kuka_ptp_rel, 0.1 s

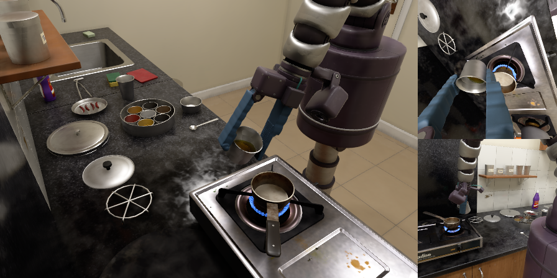R joints -18 12 -12 27 18 6 -51, 579 185 1061, 37 -3 -93, -86 36 -35, 73. Torso joints 351. Camera 955 582 1485, -43 -69 -59, -85 53 0

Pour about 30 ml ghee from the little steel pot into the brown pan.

PTP_REL {A1 0.23, A2 0.11, A3 -3.34, A4 -0.47, A5 1.17, A6 0.75, A7 3.38}
GRIP(63.2)
